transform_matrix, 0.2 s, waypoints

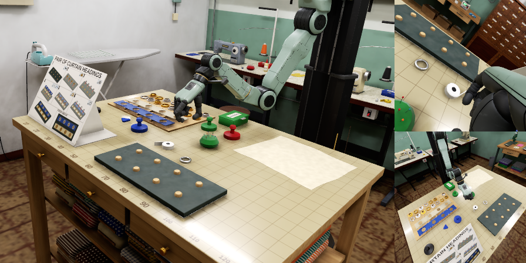R 701 39 85, 1 0 -100, 97 23 1, 29, tips 22 23 128, 22 90 130, 8 52 90, -13 49 79. Base. Camera 1356 1239 595, -47 -80 -37, -87 48 7
matrix: -0.228 0.974 0.007 0.701 0.974 0.228 0.001 0.039 -0.001 0.007 -1.000 0.085; gripper: 0.029; thumb: 0.022 0.023 0.128; index: 0.022 0.090 0.130; middle: 0.008 0.052 0.090; ring: -0.013 0.049 0.079
base: 0.000 0.000 0.000

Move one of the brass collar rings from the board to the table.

matrix: -0.142 0.990 -0.001 0.674 0.990 0.142 0.000 -0.008 0.000 -0.001 -1.000 0.084; gripper: 0.030; ring: -0.013 0.049 0.080
